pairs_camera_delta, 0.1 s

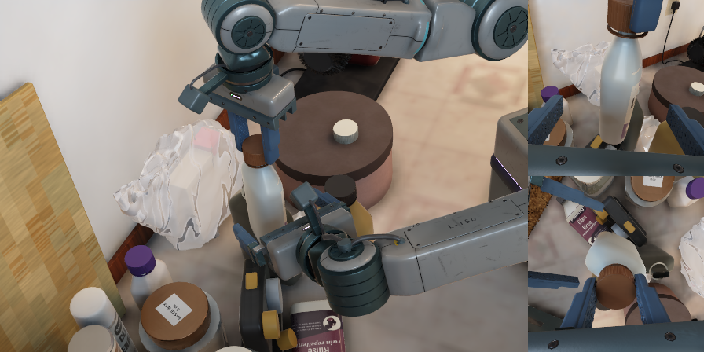R -9 -39 961, 10 69 72, -79 -38 47, 38. L 21 54 985, -38 -29 88, 88 -40 25, 110. Camera 1110, -15 -68 -72

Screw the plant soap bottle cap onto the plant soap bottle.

R: position x=-16 y=-34 z=+35 rotation rx=-0.3 ry=-0.5 rz=+0.6 grip=-10 | L: position x=+16 y=+11 z=-35 rotation rx=+0.1 ry=+0.1 rz=+0.0
